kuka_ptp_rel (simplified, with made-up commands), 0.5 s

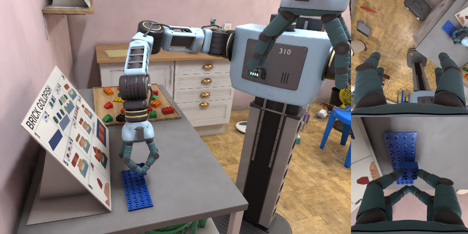R joints 99 36 -113 79 -74 58 73, 589 -157 65, 16 24 -96, -82 57 1, 25, tips 19 -20 130, 19 21 131, -19 5 126, -19 -5 126. L joints 127 6 -112 27 -57 115 -69, 559 164 406, 0 0 -100, 0 -100 0, 112, tips 19 66 131, 19 -66 131, -19 -66 131, -19 66 131. Torso joints 680. Base. Camera 997 248 511, -72 -52 -45, -60 80 4

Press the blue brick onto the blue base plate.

R: PTP_REL {A1 -2.54, A2 -3.72, A3 1.68, A4 -7.73, A5 2.37, A6 1.44, A7 -4.45}
R: GRIP(9.9)
L: PTP_REL {A1 0.16, A2 0.21, A3 0.05, A4 0.52, A5 0.06, A6 -0.08, A7 0.28}
